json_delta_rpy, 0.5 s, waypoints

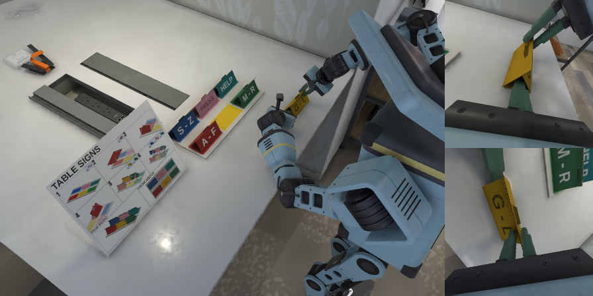R 491 -288 61, 51 5 -86, 86 9 51, 13. L 486 -183 16, 12 -86 -50, -99 -14 1, 0. Base. Camera -51 844 1141, 42 -48 -77, -75 -66 0

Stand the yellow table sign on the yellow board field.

{"right": {"position": {"x": 0.3, "y": -0.2, "z": 2.3}, "rotation": {"roll": -0.3, "pitch": 0.0, "yaw": 0.1}, "grip": 0.00}, "left": {"position": {"x": -0.1, "y": 2.1, "z": 2.5}, "rotation": {"roll": 0.4, "pitch": 0.0, "yaw": 0.0}}, "base": {"forward": 0.1, "left": -0.1, "turn_left": 0.0}}
